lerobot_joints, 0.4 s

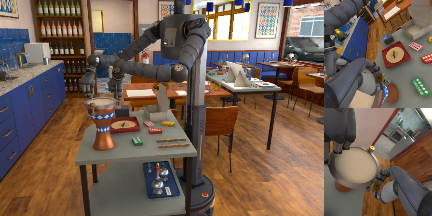R joints 47 25 -50 77 56 -59 -12, 625 -95 296, 0 0 -100, 69 72 0, 18, tips 9 30 123, 24 63 125, 7 62 125, -10 43 56, -22 41 51. L joints 46 24 -55 86 78 -74 -52, 495 29 296, 0 0 -100, 11 99 0, 21, tips 15 -29 124, 24 -65 125, 6 -64 125, -10 -40 58, -21 -40 52. Torso joints 929. Base. Camera 1029 1344 666, -51 -81 -30, -85 53 0
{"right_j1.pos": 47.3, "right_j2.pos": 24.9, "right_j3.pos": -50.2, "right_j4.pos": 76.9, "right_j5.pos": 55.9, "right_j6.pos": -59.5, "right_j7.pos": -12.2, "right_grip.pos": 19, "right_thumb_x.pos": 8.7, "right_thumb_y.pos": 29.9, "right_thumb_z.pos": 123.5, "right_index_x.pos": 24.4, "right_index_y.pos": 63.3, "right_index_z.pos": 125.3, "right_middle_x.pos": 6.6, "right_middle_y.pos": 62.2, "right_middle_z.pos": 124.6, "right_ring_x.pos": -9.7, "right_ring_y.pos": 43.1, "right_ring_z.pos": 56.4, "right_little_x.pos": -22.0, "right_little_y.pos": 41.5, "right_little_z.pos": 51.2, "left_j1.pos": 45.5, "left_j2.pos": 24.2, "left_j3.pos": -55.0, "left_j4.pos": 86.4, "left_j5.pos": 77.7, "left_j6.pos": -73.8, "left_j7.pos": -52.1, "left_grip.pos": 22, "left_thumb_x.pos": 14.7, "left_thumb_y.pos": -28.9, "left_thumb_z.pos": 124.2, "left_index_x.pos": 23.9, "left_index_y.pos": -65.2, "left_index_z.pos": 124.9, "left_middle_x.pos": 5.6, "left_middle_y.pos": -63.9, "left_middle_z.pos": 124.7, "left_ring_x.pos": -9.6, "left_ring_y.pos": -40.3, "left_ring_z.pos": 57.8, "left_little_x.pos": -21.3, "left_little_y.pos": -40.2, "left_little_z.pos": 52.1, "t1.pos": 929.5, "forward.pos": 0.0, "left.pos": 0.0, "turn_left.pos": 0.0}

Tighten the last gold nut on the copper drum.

{"right_j1.pos": 46.2, "right_j2.pos": 24.9, "right_j3.pos": -50.3, "right_j4.pos": 79.7, "right_j5.pos": 49.5, "right_j6.pos": -59.8, "right_j7.pos": -2.3, "right_grip.pos": 24, "right_thumb_x.pos": 9.0, "right_thumb_y.pos": 27.0, "right_thumb_z.pos": 123.8, "right_index_x.pos": 24.4, "right_index_y.pos": 65.8, "right_index_z.pos": 125.4, "right_middle_x.pos": 6.8, "right_middle_y.pos": 67.7, "right_middle_z.pos": 125.9, "right_ring_x.pos": -9.8, "right_ring_y.pos": 43.2, "right_ring_z.pos": 56.2, "right_little_x.pos": -21.8, "right_little_y.pos": 41.5, "right_little_z.pos": 51.2, "left_j1.pos": 45.5, "left_j2.pos": 24.2, "left_j3.pos": -55.0, "left_j4.pos": 86.4, "left_j5.pos": 77.6, "left_j6.pos": -73.8, "left_j7.pos": -52.1, "left_grip.pos": 27, "left_thumb_x.pos": 15.0, "left_thumb_y.pos": -26.0, "left_thumb_z.pos": 124.4, "left_index_x.pos": 23.7, "left_index_y.pos": -68.6, "left_index_z.pos": 124.9, "left_middle_x.pos": 5.6, "left_middle_y.pos": -67.1, "left_middle_z.pos": 125.1, "left_ring_x.pos": -9.6, "left_ring_y.pos": -39.3, "left_ring_z.pos": 58.8, "left_little_x.pos": -21.3, "left_little_y.pos": -39.2, "left_little_z.pos": 53.1, "t1.pos": 929.5, "forward.pos": 0.0, "left.pos": 0.0, "turn_left.pos": 0.0}
